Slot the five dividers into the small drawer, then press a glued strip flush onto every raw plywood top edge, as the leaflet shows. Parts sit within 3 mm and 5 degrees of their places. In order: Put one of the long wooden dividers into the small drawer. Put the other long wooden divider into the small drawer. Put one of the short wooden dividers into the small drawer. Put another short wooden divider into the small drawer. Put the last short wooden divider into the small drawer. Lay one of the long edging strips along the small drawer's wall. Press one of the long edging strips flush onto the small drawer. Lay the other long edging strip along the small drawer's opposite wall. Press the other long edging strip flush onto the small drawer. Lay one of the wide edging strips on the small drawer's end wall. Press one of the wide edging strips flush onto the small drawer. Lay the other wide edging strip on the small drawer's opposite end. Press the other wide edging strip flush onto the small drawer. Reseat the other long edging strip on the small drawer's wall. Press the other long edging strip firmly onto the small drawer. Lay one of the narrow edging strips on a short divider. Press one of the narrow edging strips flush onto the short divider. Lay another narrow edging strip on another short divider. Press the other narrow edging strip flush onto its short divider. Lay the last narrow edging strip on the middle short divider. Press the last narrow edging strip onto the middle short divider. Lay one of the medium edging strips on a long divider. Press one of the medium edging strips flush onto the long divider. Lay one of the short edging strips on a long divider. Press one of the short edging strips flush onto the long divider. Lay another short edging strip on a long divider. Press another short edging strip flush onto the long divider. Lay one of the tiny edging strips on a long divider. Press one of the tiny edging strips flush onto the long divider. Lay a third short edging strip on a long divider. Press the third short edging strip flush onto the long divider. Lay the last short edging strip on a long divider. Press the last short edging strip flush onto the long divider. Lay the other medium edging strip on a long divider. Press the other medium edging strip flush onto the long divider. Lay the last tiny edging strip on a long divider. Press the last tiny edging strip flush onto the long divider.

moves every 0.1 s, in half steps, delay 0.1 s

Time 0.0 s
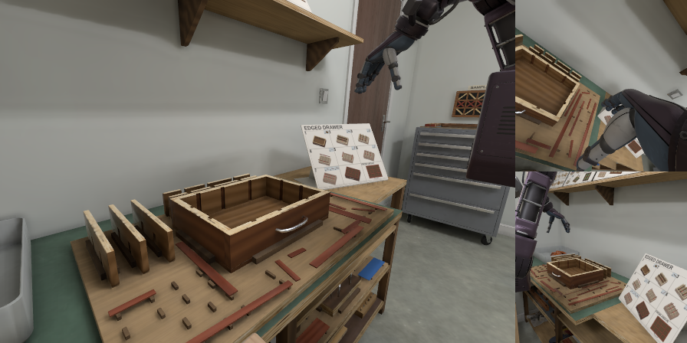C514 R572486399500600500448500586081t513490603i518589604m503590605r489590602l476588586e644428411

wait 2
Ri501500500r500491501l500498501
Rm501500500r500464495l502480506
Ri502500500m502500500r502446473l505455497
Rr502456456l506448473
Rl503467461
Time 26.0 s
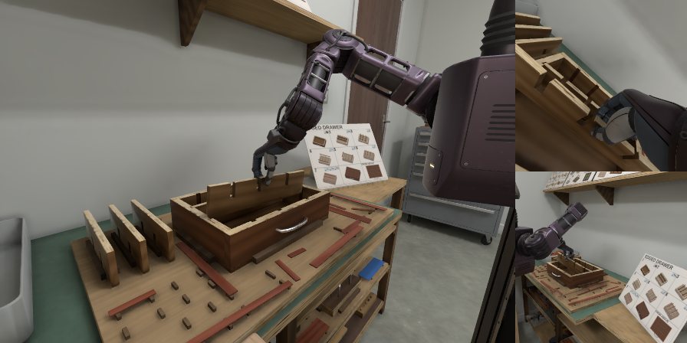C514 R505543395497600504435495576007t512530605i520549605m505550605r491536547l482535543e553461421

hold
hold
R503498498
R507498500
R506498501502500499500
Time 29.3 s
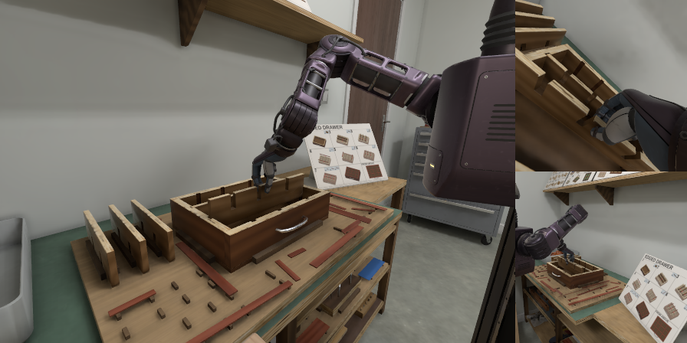C514 R505551395502600502435499576007t512530605i520549605m505550605r491536547l482535543e550467421

R502542499
R502532499
R500520497
R500510497
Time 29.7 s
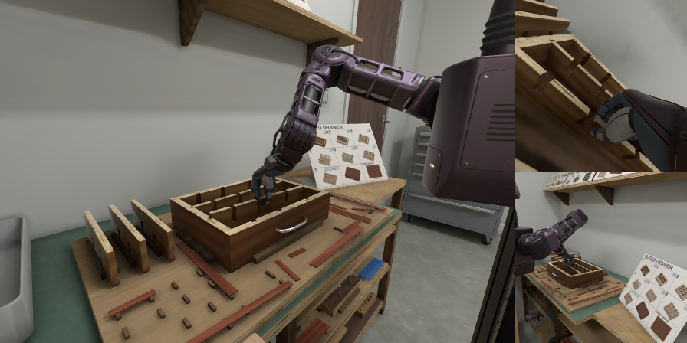C514 R505558395502600502435499576007t512530605i520549605m505550605r491536547l482535543e548471421

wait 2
Rt502516495m500494498
hold
Rt501508498i499496499m500497499
R502502499t500499500i500499500m500499500
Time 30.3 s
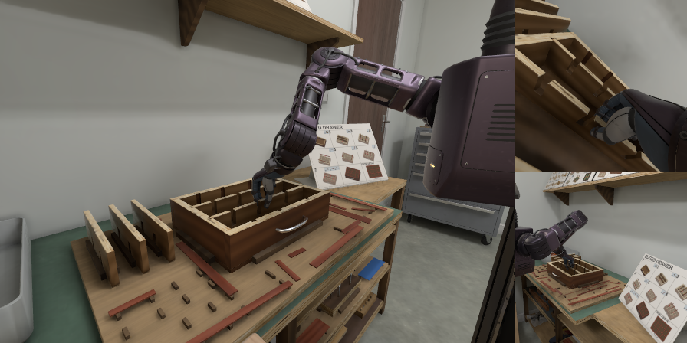C514 R505559395501600502435499576008t512530605i520550605m505551605r491536547l482535543e547472421

Rt500498500i500502500m500502500
R502500499t500496500i500504500m500504500
R500492497t501491500i500509500m500509500r500500501l500500501
R500478497t501492499i500507500m500507500r500497503l501498502e508480497
R502466499m500503500r500499504l500498504e512470496
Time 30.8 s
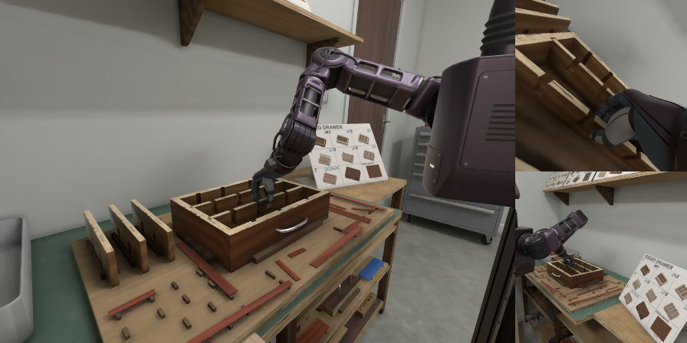C514 R505557395502600502435499576023t512522605i520557605m505558605r491535548l482534544e548471421

R502454499t500499500r500498504l500499503
R502454499r500500505l500500502
R502464499l501500501
R502478499l501500501
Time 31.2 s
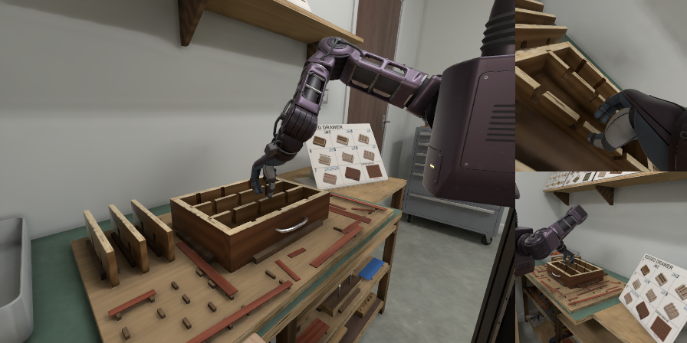C514 R505549395501600502435499576025t512520605i520558605m505558605r492534554l482533547e551465421

R500490497r500500502l500500501
Rl500500501
Rl500500501
Rl500500501
Rl500500501
Rl500500501
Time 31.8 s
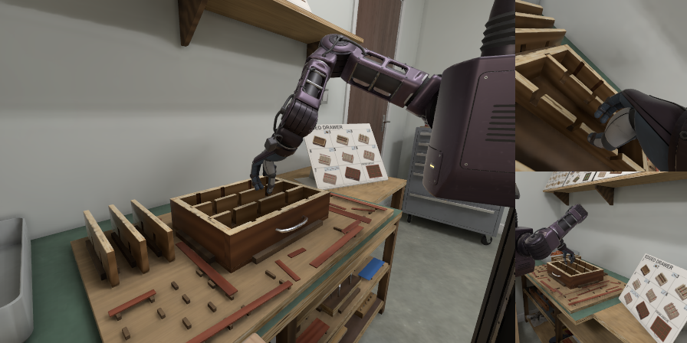C514 R505548395502600502435499576025t512521605i520558605m505558605r492534556l482533549e551464421

hold
Rl501500501
hold
B502502508
B505507521
B508512537
B511517550
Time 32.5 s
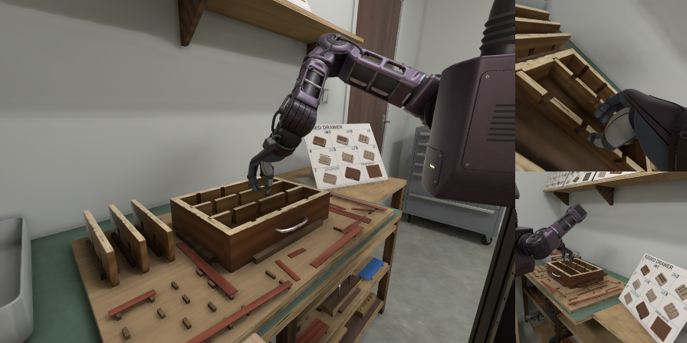C514 R502548391501600502432499574025t512521605i520558605m505558605r492534556l482533550e548464419

B514521561
B516524570
B516525575
B516526576
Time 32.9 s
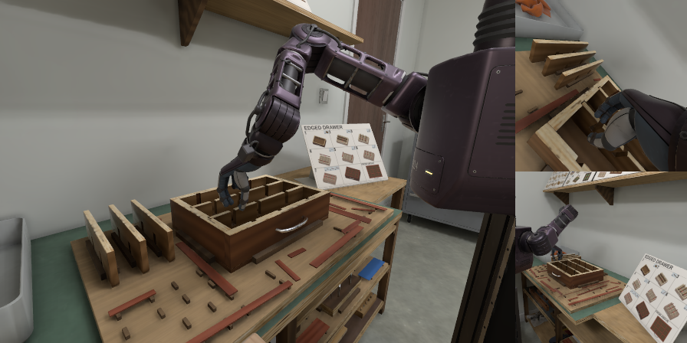C514 R486548365501600503420499560025t512521605i520558605m505558605r492534556l482533550e529464403

B516525574
B515524569
B513521561
B511517549
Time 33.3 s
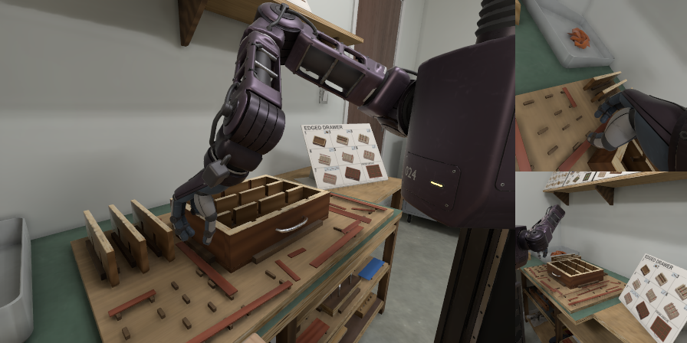C514 R474548328501600503409499541025t512521605i520558605m505558605r492534556l482533550e505464372

B508511535
B505506520
hold
hold
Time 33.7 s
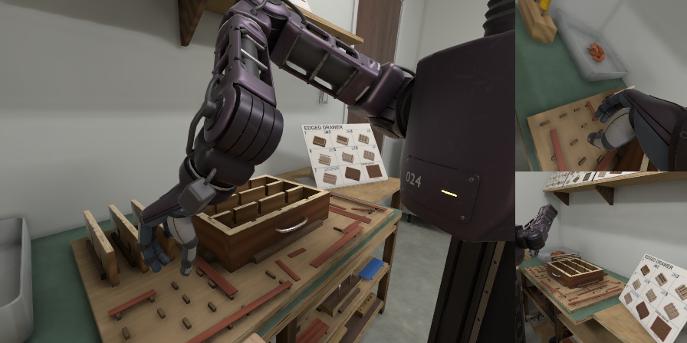C514 R472548317500600503406499534025t512521605i520558605m505558605r492534556l482533550e500464363

hold
hold
hold
R490500507500494500500
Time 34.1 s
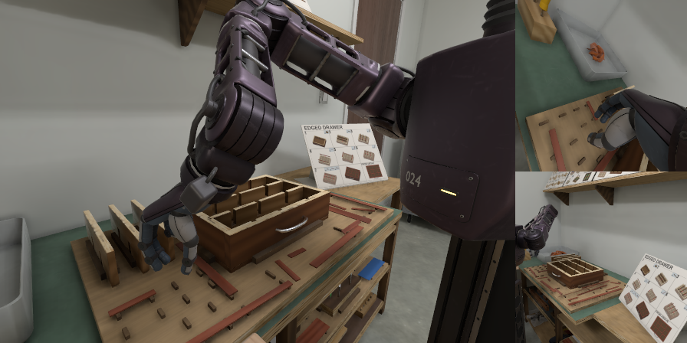C514 R473548317500600503406499534025t512521605i520558605m505558605r492534556l482533550e500464363

R477500519500486500500
R460502533500476500500
R445504544498468501500e492526582
R427506557498458501500e493544611
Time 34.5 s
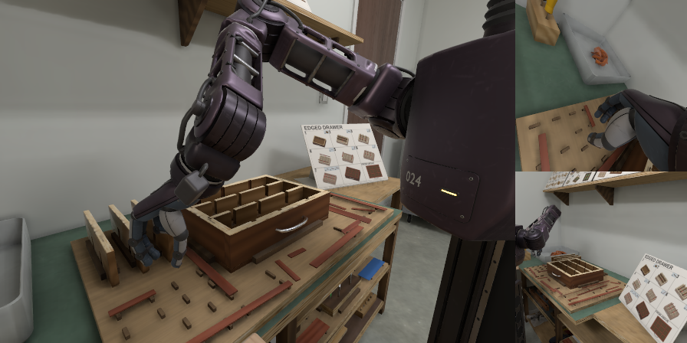C514 R467548322500600503403499523025t512521605i520558605m505558605r492534556l482533550e500465368

R417506566498450501500e499562626
R408506575500446500500e507562617
R407506576499446498500e514558598
R406506574497444500500e513554574
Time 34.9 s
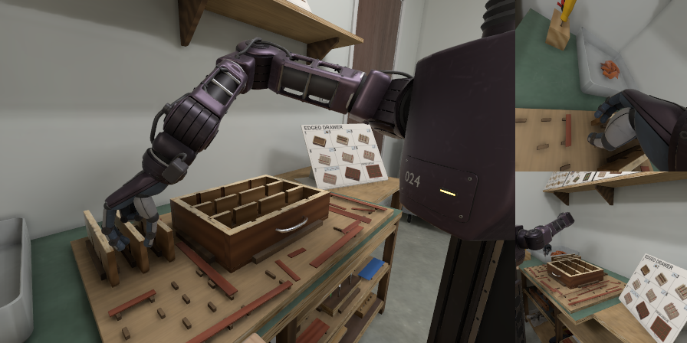C514 R448550338500600502401501485025t512521605i520558605m505558605r492534556l482533550e500478395

R407506573497444500500
R411504568498448501500
R415500560500454503500
R426502555500458503500e490576500
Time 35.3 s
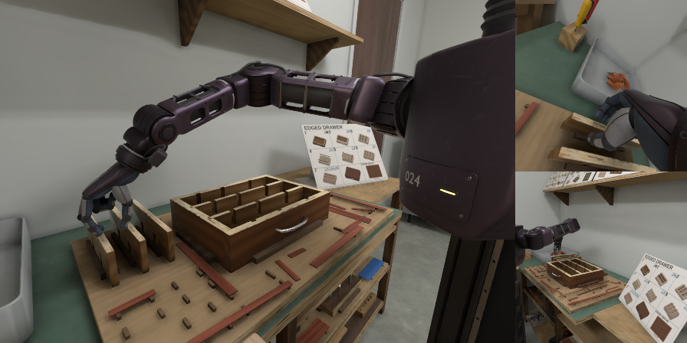C514 R432551350501600501411501454025t512521605i520558605m505558605r492534556l482533550e501484401

R437502550500462503500
R453504538498470501500
R467500526500478503500
R484500512501488502500
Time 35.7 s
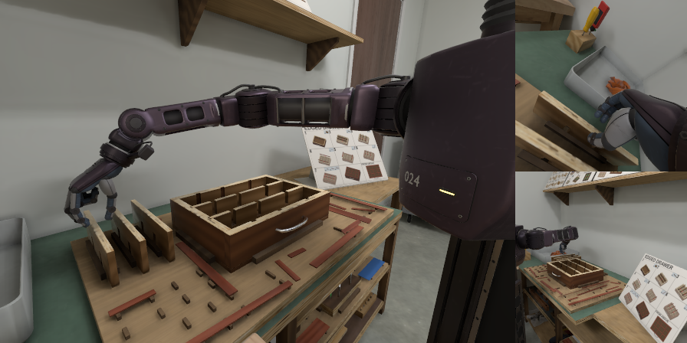C514 R420552360501600499424500435025t512521605i520558605m505558605r492534556l482533550e499498398

hold
hold
hold
hold
R503516500
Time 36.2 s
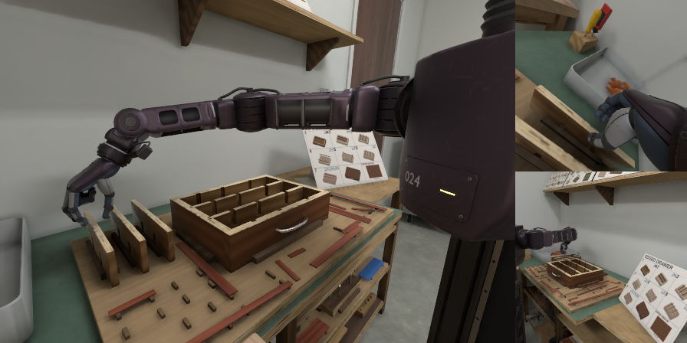C514 R418552361500600500426500432025t512521605i520558605m505558605r492534556l482533550e497500395

R501534502
R501542502
R502536499501498502500
R503520498
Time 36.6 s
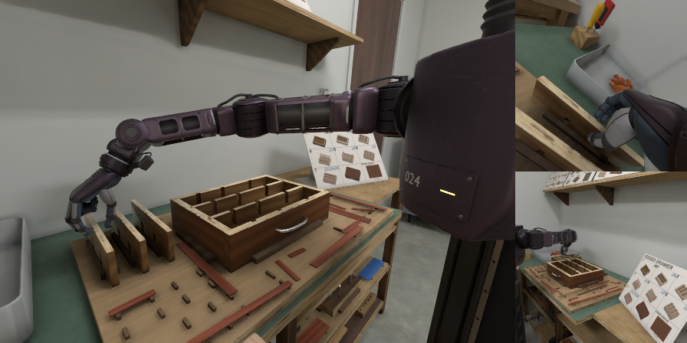C514 R418559362500600500426500432025t512521605i520558605m505558605r492534556l482533550e497504395

hold
hold
Rt500506499i500496500m500495500
hold
Rt500506500i500495500m500495500
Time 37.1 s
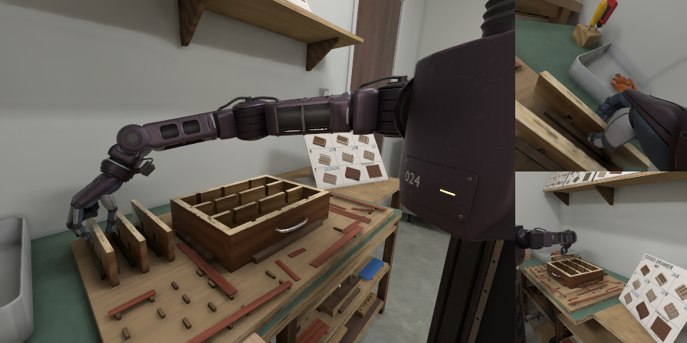C514 R418560361499600500427500432020t512523605i520557605m505556605r492534556l482533550e497505395

Ri500495500m500495500
Rt500503500i500495500m500495500
Rt500505500i500495500m500495500
Rt500505500i500495500m500500499
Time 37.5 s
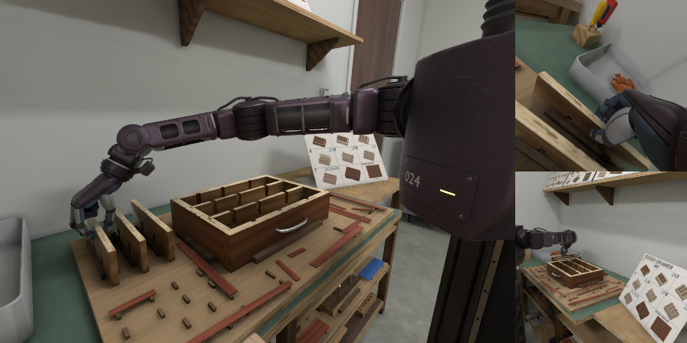C514 R418560361499600500427500432011t513527605i520551605m505551605r492534556l482533550e497505395

Rt500501500i499498500m500499500
Rt501506498i499497499m500496499r500500499
Rt501512495i498495497m499493497r500500497l500500498
R502498499t502516494i499493497m499492496
R500486497
